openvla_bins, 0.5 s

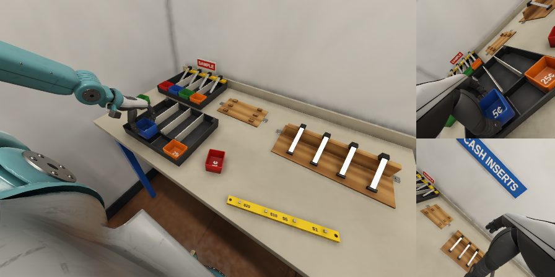R 246 -204 195, 0 69 72, 58 -59 56, 96, tips 15 -12 123, 21 106 124, 4 106 125. L -244 -55 607, 0 69 72, -56 60 -57, 54, tips 15 -11 124, 21 -79 125, 4 -80 125. Base. Camera 487, 0 -69 -72

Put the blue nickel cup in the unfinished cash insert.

128 128 128 128 128 128 255 128 128 128 128 128 128 128 128 128 128 146 147 128 128 128 105 128 128 128 128 128 128 128 128 128 128 128 128
